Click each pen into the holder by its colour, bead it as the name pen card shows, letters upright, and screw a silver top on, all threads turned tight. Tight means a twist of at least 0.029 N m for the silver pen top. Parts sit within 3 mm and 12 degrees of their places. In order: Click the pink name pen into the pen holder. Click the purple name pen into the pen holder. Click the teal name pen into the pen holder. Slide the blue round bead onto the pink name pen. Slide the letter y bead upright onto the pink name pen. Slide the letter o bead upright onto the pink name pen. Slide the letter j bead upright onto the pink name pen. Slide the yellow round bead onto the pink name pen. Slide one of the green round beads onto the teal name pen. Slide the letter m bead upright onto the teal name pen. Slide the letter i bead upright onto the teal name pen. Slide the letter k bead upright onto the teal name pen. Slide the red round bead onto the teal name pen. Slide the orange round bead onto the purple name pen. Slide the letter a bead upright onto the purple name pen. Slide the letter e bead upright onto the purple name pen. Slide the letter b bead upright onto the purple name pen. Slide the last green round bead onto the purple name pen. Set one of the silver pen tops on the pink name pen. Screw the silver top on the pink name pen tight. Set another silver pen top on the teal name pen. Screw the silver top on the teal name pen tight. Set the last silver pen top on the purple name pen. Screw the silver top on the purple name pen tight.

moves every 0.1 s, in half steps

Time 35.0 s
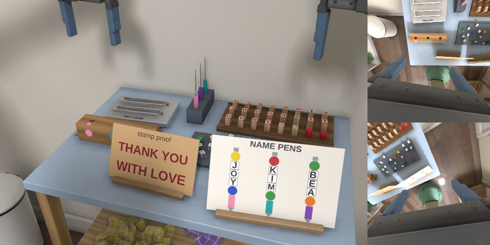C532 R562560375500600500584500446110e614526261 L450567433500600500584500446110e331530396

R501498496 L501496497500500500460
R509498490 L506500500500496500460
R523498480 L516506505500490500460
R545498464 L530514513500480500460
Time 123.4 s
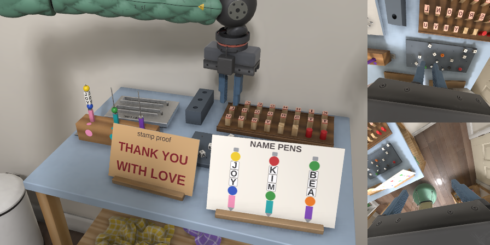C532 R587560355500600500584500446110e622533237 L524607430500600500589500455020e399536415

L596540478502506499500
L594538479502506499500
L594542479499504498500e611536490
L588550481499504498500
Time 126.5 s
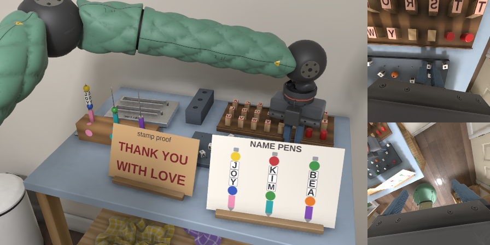C532 R587560355500600500584500446110e622533237 L558635423500600500586500449011e434551413

L496486499e513500496
L494468500
L476450504
L444440510500498500500
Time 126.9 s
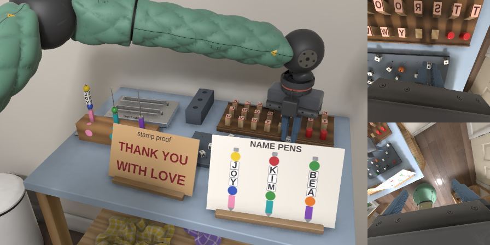C532 R587560355500600500584500446110e622533237 L555627424500600500586500449011e432547413

L417436517500496500500
L401444521500494500500e418478513
L399454519500494500500e419482510
L397456520498494501500e414486508
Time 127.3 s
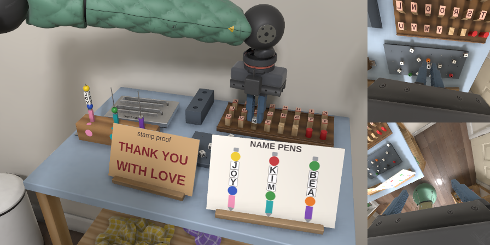C532 R586560355500600500584500446110e622532237 L534616428501600500588500453011e411540415

L397458520498496501500
L399458519501496502500
L395456521501494502500
L397454520e416492495
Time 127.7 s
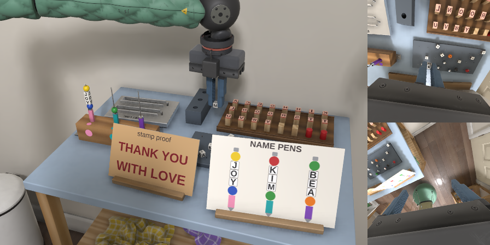C532 R587560355500600500584500446110e622533237 L511607433500600501590500456011e389537415

L397456520498496501500e417494492
L397456520498494501500e418498490
L397456520500494500500e418502488
L399456519500496500500e422506486
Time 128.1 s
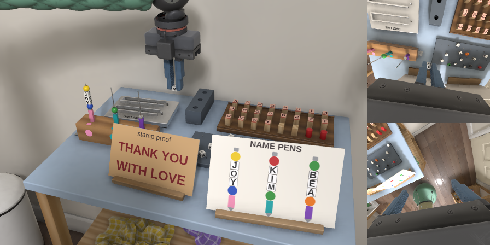C532 R586560355500600500584500446110e622533237 L489597437501600500591499460011e366535412

L399462519501496502500e425506483
L397470520501494502500
L393478521500494500500
L393492521498494501500e423526479
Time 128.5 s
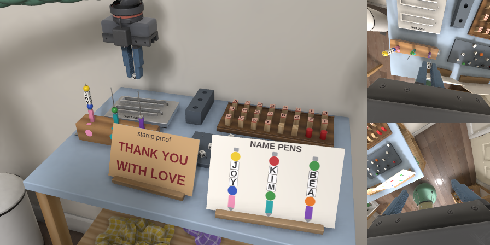C532 R586560355500600500584500446110e622533237 L469592441500600500593500463011e346538406

L406500517
L436504509501498502500
L462506506
hold
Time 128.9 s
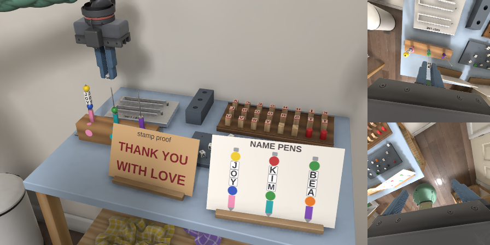C532 R586560355500600500584500446110e622533237 L453594444500600500594500465011e334542402

L499498498
hold
hold
hold
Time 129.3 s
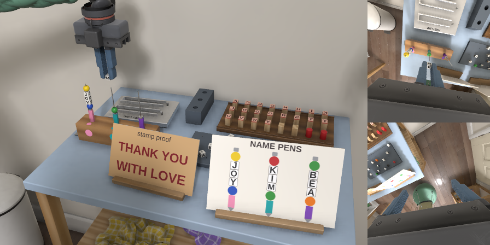C532 R586560355500600500584500446110e622533237 L453594444500600500594500465011e333542402

hold
L503496495
hold
hold
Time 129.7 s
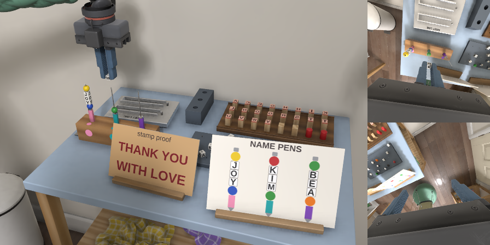C532 R586560355500600500584500446110e622533237 L453594444500600500594500465011e333542402

L501496496
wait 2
L499510498
L499524498
L499524498
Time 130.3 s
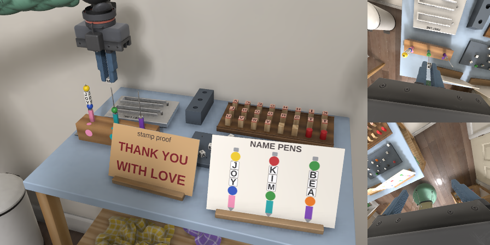C532 R586560355500600500584500446110e622533237 L453596444500600500594500465011e333544402

L501518496
L501524496e511504507
L499534498e511504507
L499538498
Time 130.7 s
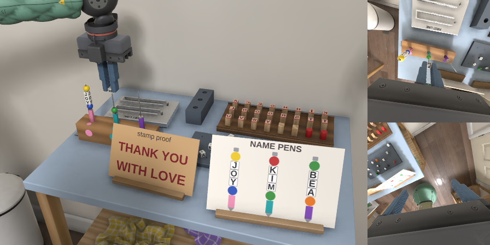C532 R586560355500600500584500446110e622533237 L453603444500600500594500465011e333545403

L499536496
L501532497
L501526497
L501514496
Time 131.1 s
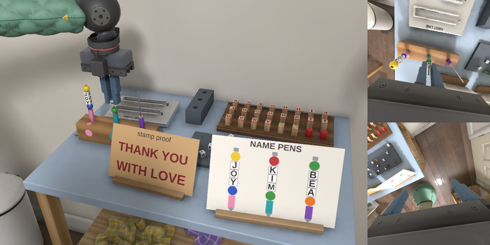C532 R586560356500600500584500446110e622533237 L453611444500600500594500465011e333548403

L501508496
hold
hold
hold
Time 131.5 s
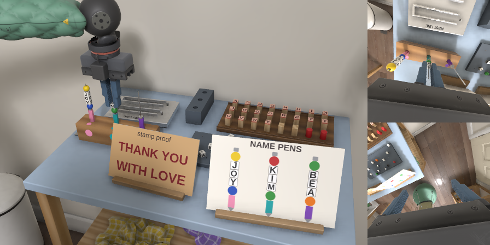C532 R586560355500600500584500446110e622533237 L453612444500600500594500465011e333548404

L499496498500498500510
L499496498500498500508
hold
hold
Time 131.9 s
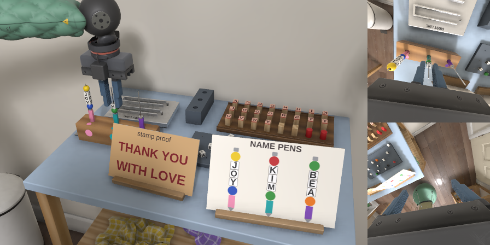C532 R586560355500600500584500446110e622533237 L453612444500600500594500466019e333548404

L501488496
L501472496
L501446497e513482502
L505416496e519468500
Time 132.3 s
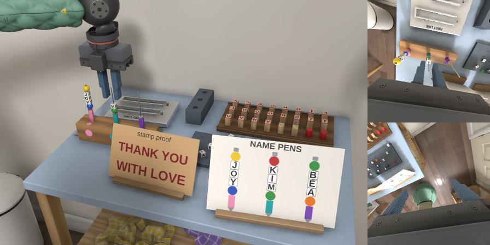C532 R586560356500600500584500446110e622533237 L453604444500600500594500466019e333546403

L527408491500494500500e535460505
L560432484500484500500e563460517
L587460477500476500500e587460526
L599486475500472500500e598466528
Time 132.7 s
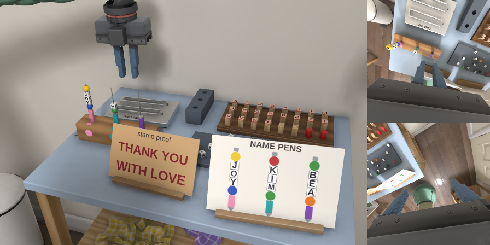C532 R586560355500600500584500446110e622533237 L465592441500600500597500476019e344537405

L601508474500472500500e600476527
L599528473500474500500e602488527
L591544476500474500500e597496524
L588554474502474499500
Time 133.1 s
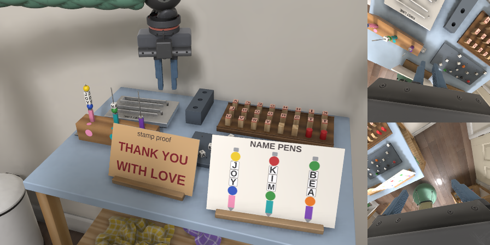C532 R586560355500600500584500446110e622533237 L490600435499600500600501500019e363533410

L587556477501476497500
L585556478499478498500
L585558478499476498500e603514516
L587558477502476499500
